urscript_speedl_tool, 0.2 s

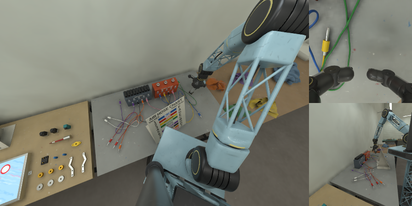R 371 811 555, 3 100 3, 69 -5 72, 22, tips 0 -24 158, 30 122 159, 0 21 160, -30 125 157. Camera 867, 0 89 46, 100 0 0

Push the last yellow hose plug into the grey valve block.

speedl(in_tool([0.051, -0.061, 0.052, -0.01, -0.02, 0.02]), a=5)
rq_move(218)
set_thumb([0.000, 0.000, 0.000])
set_index([0.000, 0.000, 0.000])
set_middle([0.000, 0.000, 0.000])
set_ring([0.000, 0.000, 0.000])
